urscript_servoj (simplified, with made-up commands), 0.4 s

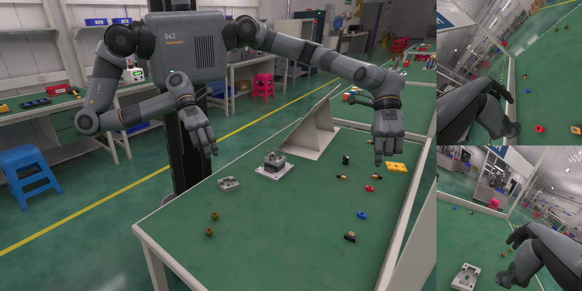R joints 3 36 -61 139 -26 -85 75, 399 -48 835, 24 14 -96, 97 -11 23, 61, tips 17 8 124, 27 85 125, 6 85 125, -13 40 67. L joints 20 70 -24 92 93 -44 -40, 613 387 805, 19 -1 -98, -70 70 -14, 25, tips 17 -16 123, 26 -72 125, 6 -43 75, -13 -40 67. Torso joints 584. Base. Camera 994 -232 1163, -84 30 -46, 36 93 -5
right: servoj([0.0609, 0.6231, -1.0607, 2.4234, -0.4594, -1.4901, 1.3149])
right: rq_move(93)
right: set_thumb([0.017, 0.008, 0.124])
right: set_index([0.027, 0.085, 0.125])
right: set_middle([0.006, 0.085, 0.125])
right: set_ring([-0.013, 0.040, 0.067])
left: servoj([0.3457, 1.2183, -0.4272, 1.6087, 1.6159, -0.7743, -0.7054])
left: rq_move(188)
left: set_thumb([0.017, -0.016, 0.123])
left: set_index([0.026, -0.072, 0.125])
left: set_middle([0.006, -0.043, 0.075])
left: set_ring([-0.013, -0.040, 0.067])
set_torso([0.584])
set_base([0.000, 0.000, 0.0000])

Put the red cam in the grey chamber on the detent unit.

right: servoj([0.0608, 0.6233, -1.0601, 2.4234, -0.4584, -1.4897, 1.3148])
right: rq_move(91)
right: set_ring([-0.013, 0.040, 0.066])
left: servoj([0.5279, 1.0663, -0.4986, 1.2877, 1.7091, -1.0360, -0.9913])
left: rq_move(237)
left: set_thumb([0.018, -0.026, 0.123])
left: set_index([0.025, -0.061, 0.123])
left: set_middle([0.006, -0.043, 0.074])
left: set_ring([-0.013, -0.040, 0.066])
